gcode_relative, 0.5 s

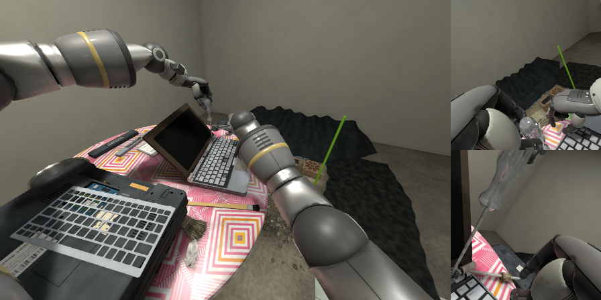R 916 237 67, 33 28 -90, 85 34 41, 7, tips 13 25 105, 13 53 106, 6 37 62, -8 34 55, -18 33 50. L 862 305 186, 5 -34 -94, -96 25 -14, 7, tips 14 -25 104, 13 -51 105, 5 -38 52, -9 -36 47, -18 -35 43. Camera 412 35 387, 72 32 -61, 40 -91 0

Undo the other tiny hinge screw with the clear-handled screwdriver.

T1 G91 G1 X0.0 Y0.0 Z0.0 A0.0 B0.0 C0.0 S7.0
T2 G91 G1 X-0.5 Y-0.8 Z0.2 A1.8 B0.0 C-20.2 S0.0
